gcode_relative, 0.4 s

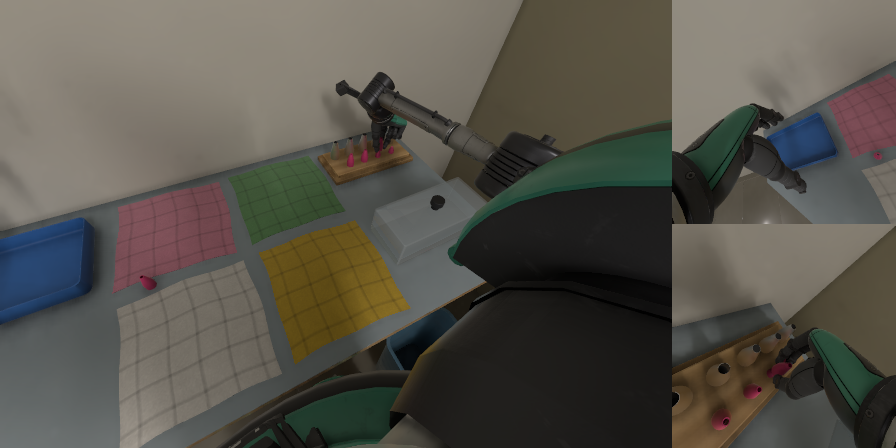R 549 -552 66, 0 -1 -100, 31 -95 0, 14, tips 15 31 124, 24 61 125, 6 58 125, -10 43 57, -22 42 51. L 545 241 324, 0 0 -100, -100 0 0, 96, tips 15 12 123, 21 -106 124, 4 -106 125, -13 -107 122, -28 -104 102. Base. Head -36 49. Camera 91 -46 535, 49 -38 -78, -58 -81 4

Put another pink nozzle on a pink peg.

T1 G91 G1 X-1.1 Y-0.1 Z-9.5 A-2.6 B0.0 C0.0 S0.0
